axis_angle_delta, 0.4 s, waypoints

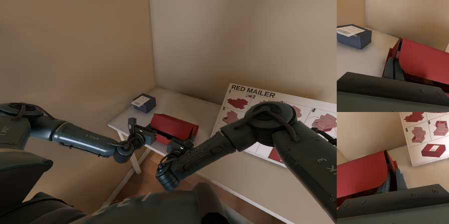R 437 14 96, 95 -22 -23, -24 -97 -6, 17. L 470 196 96, 96 -17 -24, -16 -99 6, 2. Base. Camera 111 23 512, 73 21 -65, 27 -96 0

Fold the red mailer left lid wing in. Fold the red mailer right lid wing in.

right position: -2.0 0.1 0.4; rotation: -0.08 0.05 1.00 7.4; gripper: 2.0
left position: 0.1 0.0 0.0; rotation: 0.12 0.95 -0.28 0.8; gripper: 0.3
base: 0.0 0.0 0.0
